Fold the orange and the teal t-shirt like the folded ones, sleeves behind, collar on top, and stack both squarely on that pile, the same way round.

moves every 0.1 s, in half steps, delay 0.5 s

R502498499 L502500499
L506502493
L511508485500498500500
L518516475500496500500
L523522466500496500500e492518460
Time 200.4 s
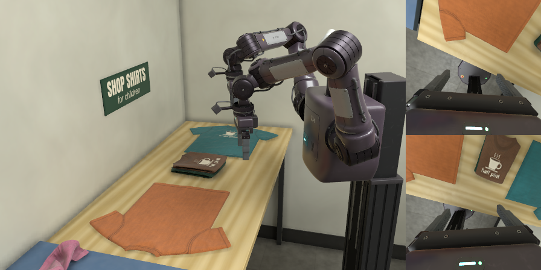C520 R527614622500600500497500600110e592546662 L528626545500600500496500600110e580539486

R503498497 L525524461501494502500e482528447
L525528457500494500500e483530444
L527530456500494500500e488532446
L529530457500494500500e491534447
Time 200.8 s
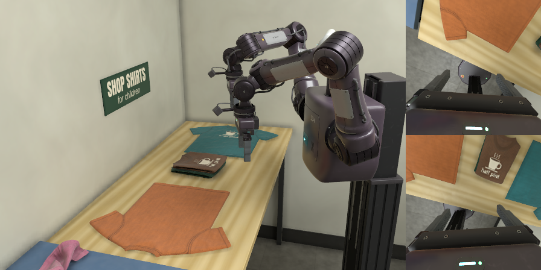C520 R527614622500600500497500600110e592546662 L530628543500600500494500600110e581539483

L530528459500494500500e491536449
L528528458500492500500e495538452
L526528459500494500500e502534458
L525526461500494500500e511526465
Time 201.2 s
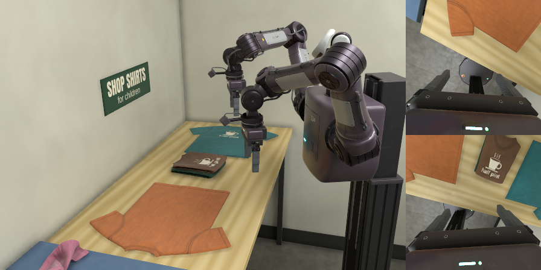C520 R527613622500600500497500600110e592546662 L536634534500600500490500599110e578546471

L523522466
L518516477500496500500
L512510486
hold
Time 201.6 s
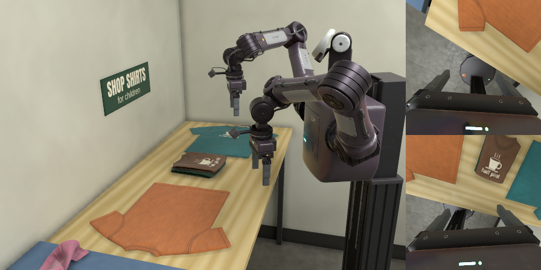C520 R527613622500600500497500600110e592546662 L541641525500600501485499599110e578554459

hold
hold
hold
L504498498
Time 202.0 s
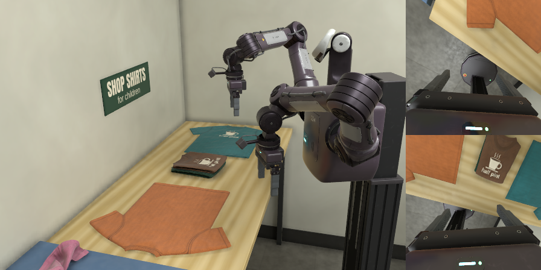C520 R527613622500600500497500600110e592546662 L545645519500600501482499598110e581558454

hold
hold
hold
B502503496
B509512484
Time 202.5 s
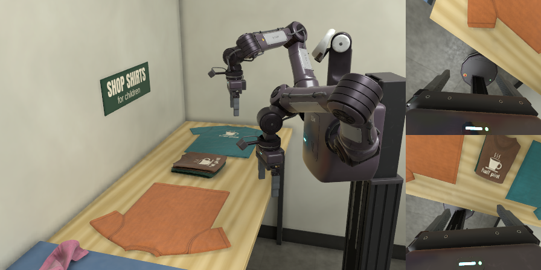C520 R527613622500600500497500600110e592546662 L545645519500600501482499598110e581558454

B517524469
B525534456
B531542446
B535546440
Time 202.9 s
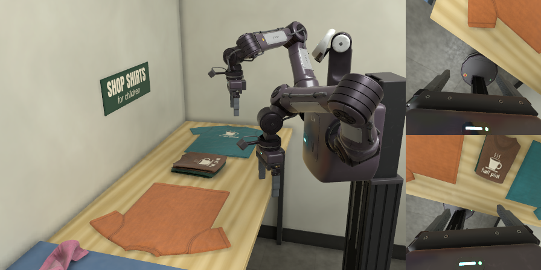C520 R527613622500600500497500600110e592546661 L545645519500600500482500598110e580558453

B536547438
L503498503498500501500 B534544440
B531540446
B525532456
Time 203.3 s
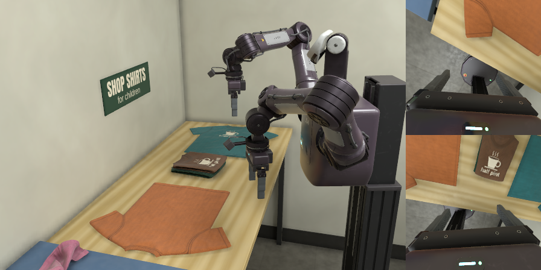C520 R526613619500600500510500600110e595546650 L530645515500600501495499600110e557558445

B517523470
B508511485
hold
L508496503
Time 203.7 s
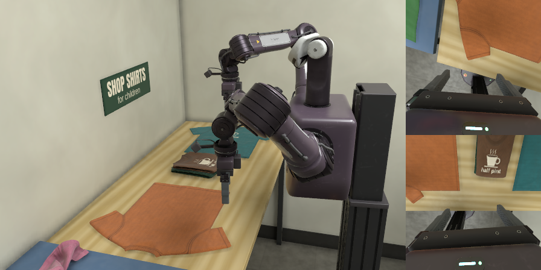C520 R522613615500600500528500596110e597546633 L507645512500600500513500599110e521558440

hold
hold
hold
hold
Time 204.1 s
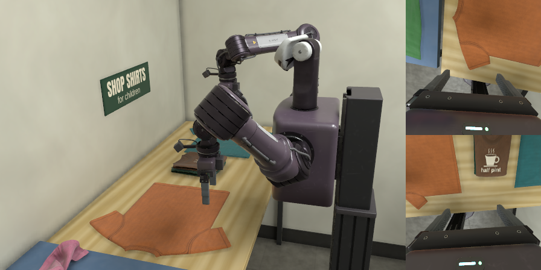C520 R521613615500600500533500594110e597546628 L500645512500600500519500598110e510557439

hold
hold
hold
R503498501
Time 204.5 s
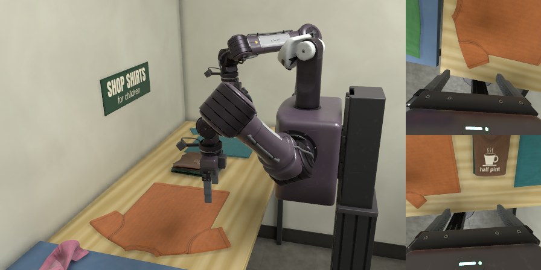C520 R521613615500600500533500594110e597546629 L501645513500600500519500598110e510558439

R502498506499502503500
R505498513
R509498520498502505500
R511498526495504509500e526512511
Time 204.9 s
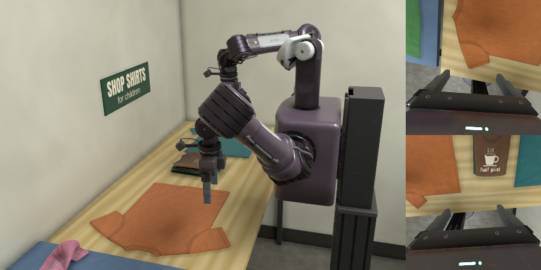C520 R522613615500600500533500594110e597546628 L501645513500600500519500598110e510558439

R513500531495506509500e533516510
R514500533493506509500e534522514
R518504536491504510500e538528517
R518508538490504513500e542534521
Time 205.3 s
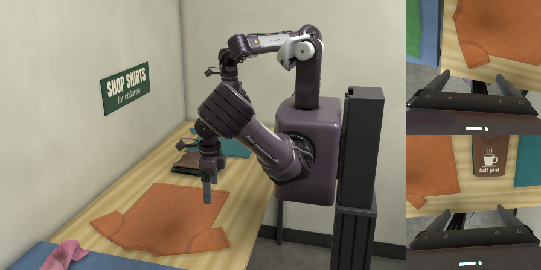C520 R522613618498600499534502594110e599548630 L501645513500600500519500598110e510558439

R518512536490504513500e541540524
R518518532488502514500e539546525
R516524528487500514500e540554527
R512530523485498515500e534560529
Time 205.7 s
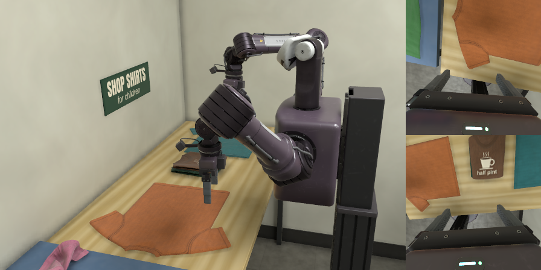C520 R525614626490599493538510592110e608553633 L501645513500600500519500598110e510558439

R506536515485494515500e528566529
R500542504485490515500e520570531
R492546492485488515500e512574532
R485548480485484515500e501576532
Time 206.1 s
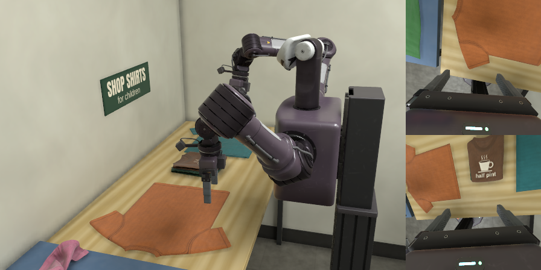C520 R528618633479596484537523590110e617564639 L501645513500600500519500598110e510558439

R477548466485480515500e487576531
R470548454487476514500e475576533
R465544443489470515500e460576533
R462540431491466515500e448568531
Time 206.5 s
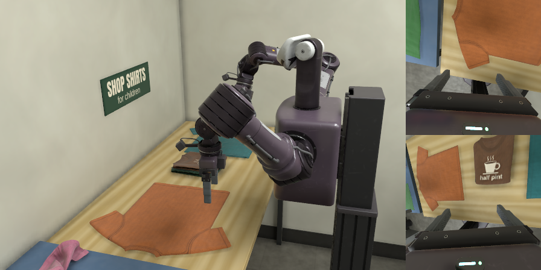C520 R528627635470590470527539588110e622580646 L501645513500600500519500598110e510557439

R462536421495464513500e440556528
R463534414497462514500e433550522
R466528410501460513500e424546520
R470526410505458513500e420524517
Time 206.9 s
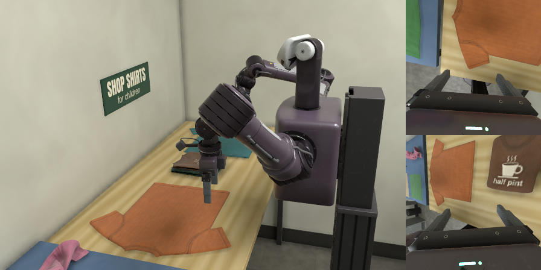C520 R521638626467582454505550586110e617597653 L501645513500600500519500598110e510558439

R478524412510456513500e418504511
R486524417514456512500e416494508
R492526425517456510500e414486502
R497526436521458508500e416474497
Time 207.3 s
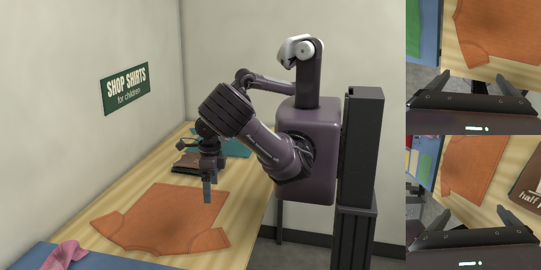C520 R513646608475578443475552582110e603608658 L501645513500600500519500598110e510557439

R503526446523460508500e423466492
R507526460525464507500e432460488
R508528473525466507500e441454484
R509528485527468506500e445450478
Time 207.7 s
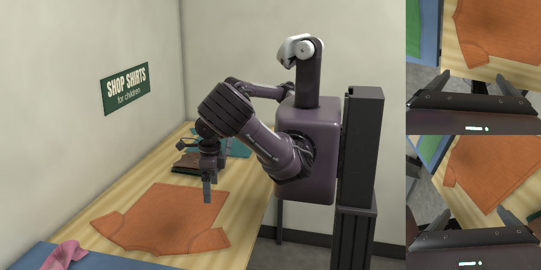C520 R509652590487582444444540572110e584607659 L501645513500600500519500598110e510557439

R509526496528470505500e451448477
R509524505528474503500e457450475
R508522514525476502500e466452476
R506518519525480502500e472452475
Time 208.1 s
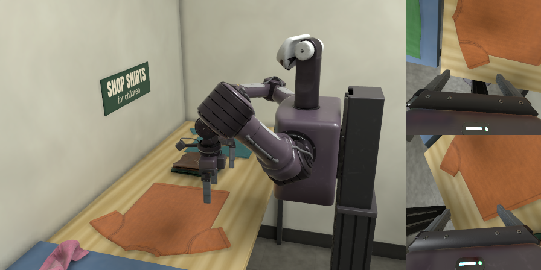C520 R510658580497591458423524559110e569598657 L501645513500600500519500598110e510557439

R505514522523484503500e478454474
R504510524521486504500e484462478
R503506523518488501500e486470482
R502504521515490500500e488474483
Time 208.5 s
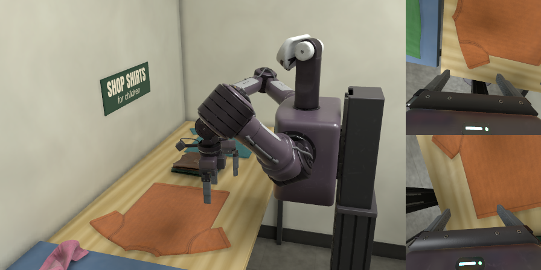C520 R511664581501597477411511545110e560587651 L501645513500600500519500598110e510557439

R501504517512494502500e492480486
R503502512507496501500e496486491
R503500507504498500500
hold
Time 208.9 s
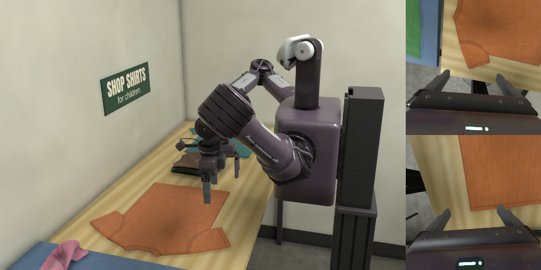C520 R512667587501600493407503535110e556578646 L501645513500600500519500598110e510557439

hold
hold
hold
hold
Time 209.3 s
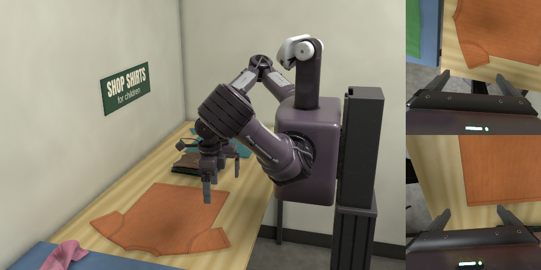C520 R512668590500600500405500532110e556575644 L501645513500600500519500598110e510558439

R504498498
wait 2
R502498499
hold
L502500499500498500500
R502500499 L502502499500490500500
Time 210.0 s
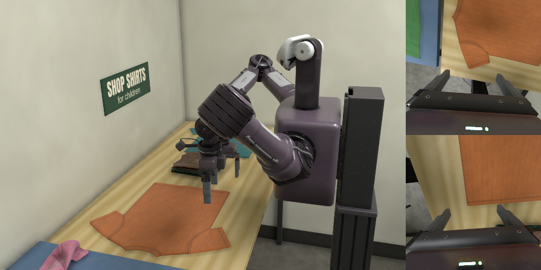C520 R512667590500600500405500532110e556575644 L501645513500600500519500598110e510558439

R502502499500500500496 L502502499500480500496
R502504499 L503504501500470500500
R502504499500500500493 L503506501500464500492
R502504499 L502508499500458500500
R502504499 L502508499500452500495
R502506499501500502496 L503510501500444500500e493502505
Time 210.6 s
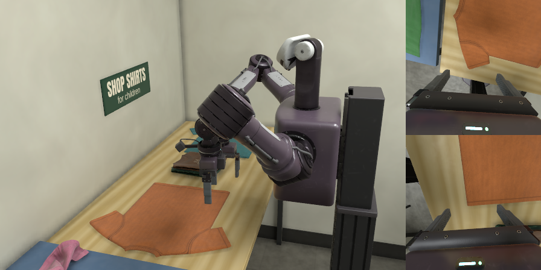C520 R512668590500600500405500532110e555575644 L501645512500600500511500599110e510558439

R502508499501500502492 L503512501501438502495e493502505
R503508501 L504512500501434502500e489506505
R503508501500500500495 L504514500500432500495e487508505
R502508499 L502516499500430500500e487508505
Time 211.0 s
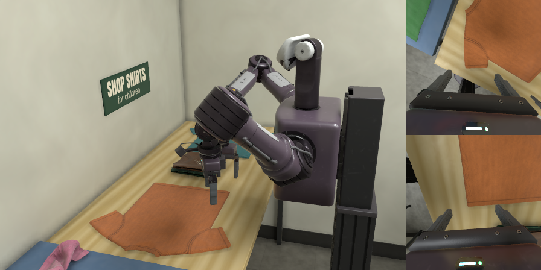C520 R512669589500600500405500532103e555576644 L501647513500600500479500598097e508559440

R502508499500500500496 L502514499500430500495e489508505
R502508499 L504514500500430500500e487508505
R502508499500500500496 L503516501501430502495e487510505
R502508499 L502516499500430500500e486510504
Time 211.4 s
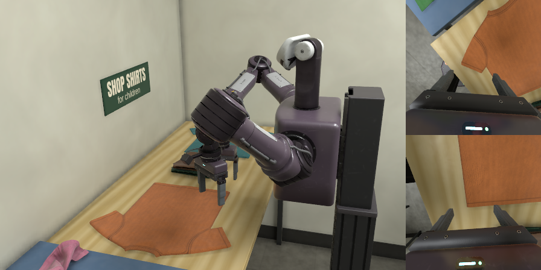C520 R512671590500600500405500532090e554576644 L501650513500600500435500576087e506560440

R502508499500500500495 L504516498500430500496e488510503
R502508499 L504516498500430500500e489510505
R502508499500498500496 L506516499501432502495e489510505
R502506499 L506518499501432502500e487510505
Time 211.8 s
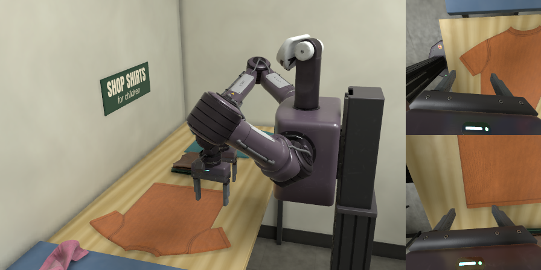C520 R512673590500600500405500532082e554577644 L501654513500600500405500531077e504562441

R502508499500500500496 L506518498500430500496e487510505
R502508499 L506518498500430500500e487510505
R503508501500500500495 L506520498500430500495e487512505
R503508501 L507520497500430500500e486516504
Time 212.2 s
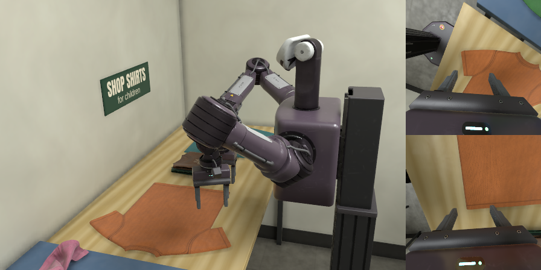C520 R512675590500600500405500532073e553578644 L501658513500600500402500478068e501564442

R502508499500500500496 L507520497501430502496e477532501
R502508499 L506520499501430502500e467550499
R502508499501500502495 L506522498500430500496e468556501
R502508499 L506524498500430500500e475548502
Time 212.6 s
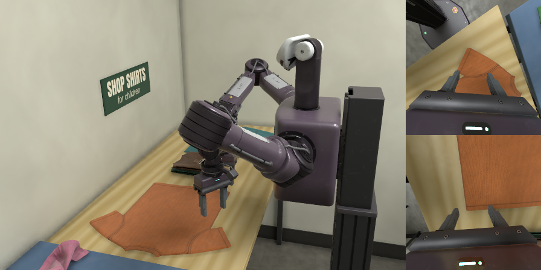C520 R512677590500600500405500532064e552579644 L502662512500600500427500431059e499567443

R502508499500500500496 L506522498500432500497e482536503
R502508499 L507524497500432500500
R502508499500500500496 L506524499500430500496
R502508499 L506526499500430500500e495498513
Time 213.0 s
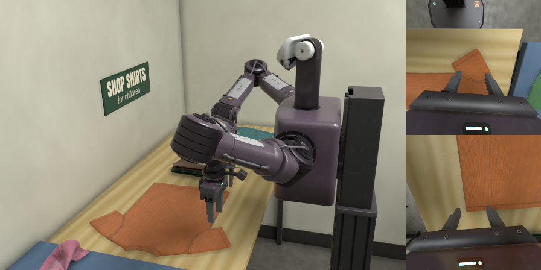C520 R512679590500600500405500532055e551580644 L503667512500600500473500404051e493576443

R502508499500500500496 L506526499500430500497e497494512
R503508501 L506526499501432502500e492510512
R503506501500500500497 L506526499500436500500e489516509
R500506500 L504524498500444500500
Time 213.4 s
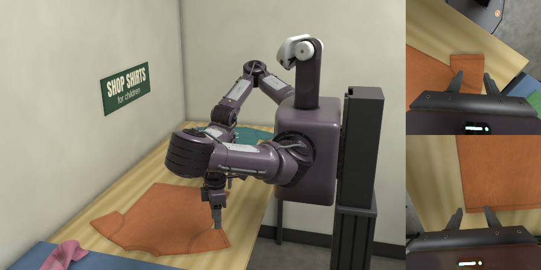C520 R512681590500600500405500532047e550581644 L504673512500600500526500403044e490583443

R502506499 L504522500500450500496
R502504499 L504518500500456500500
R502504499498500501496 L504514500500460500500
L504512498500468500500
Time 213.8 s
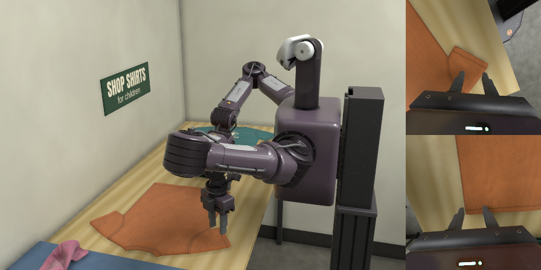C520 R512683590500600500405500532040e550582644 L505679512500600500570500429041e488583446

R502502499 L504510498500476500500
L504506498501486502500
hold
hold
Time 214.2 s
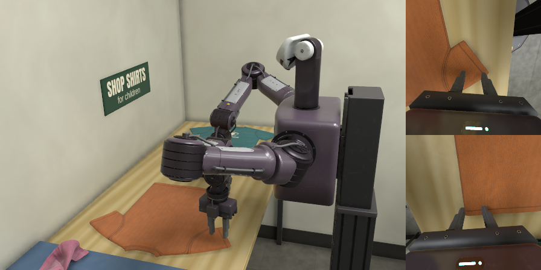C520 R512684590500600500405500532036e549583644 L506683512500600500590500457037e486587447

hold
R502502499 L501502502
R502510499 L500508500
R502514499 L502514499
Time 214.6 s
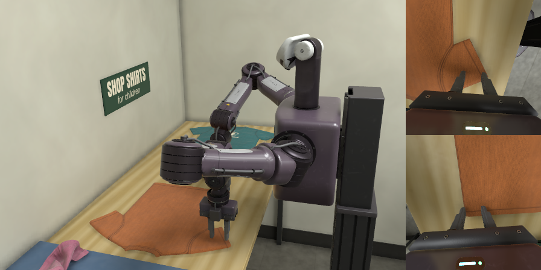C520 R512685590500600500405500532036e549583644 L506685512500600500595500468037e486588447

R502514499 L502516499
R502512499 L502512499
R503508501 L502506499500500500500
R503506501 L502504499
R502504499 L503504501
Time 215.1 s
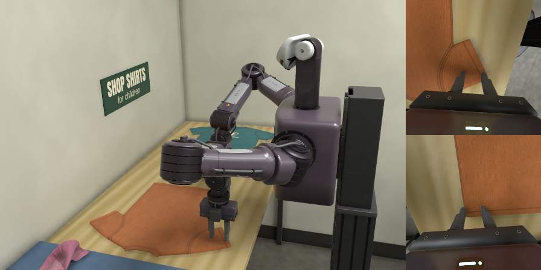C520 R512686590500600500405500532036e549584644 L506686512500600500595500468037e485589448

R502504499 L503504501500500500497
R502504499 L502504499500500500509
R502504499 L502504499
hold
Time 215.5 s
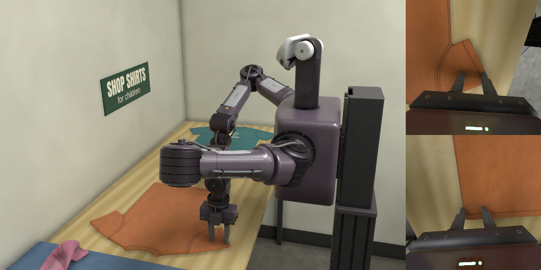C520 R512689590500600500405500531036e548585644 L506689512500600500595500468037e485591448

hold
hold
hold
hold
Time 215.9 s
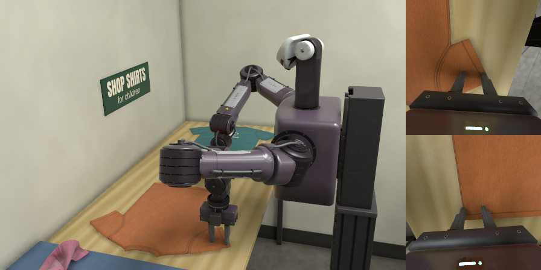C520 R512689590500600500405500532036e548585644 L506689512500600500595500468034e485591448

R502504499500500500495 L502504499500500500496
hold
L502502499500500500496
L502502499500500500497
L502504499
hold
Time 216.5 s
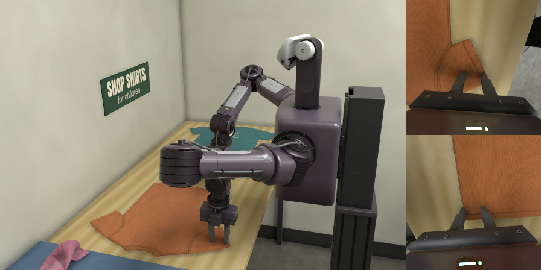C520 R512689590499600500405500532036e548586644 L506689512500600500595500468036e485591448

L502502499500500500496
hold
R504504498499500498496 L502504499500500500497
hold
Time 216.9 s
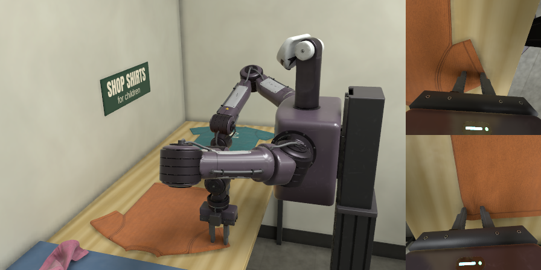C520 R511689590499600500405499532031e548585644 L506689512500600500595500468032e485591448

hold
hold
R504504498500500500497
hold
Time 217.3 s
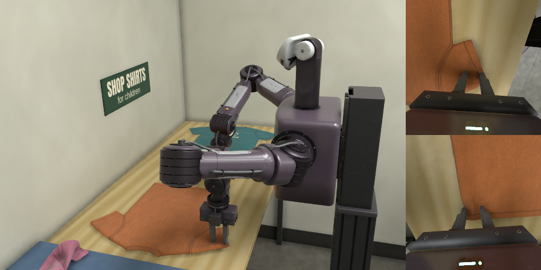C520 R511689590499600500405499532031e548585644 L506689512500600500595500468026e485591448

R504504500499500498497 L502502499500500500497
hold
L502504499
hold
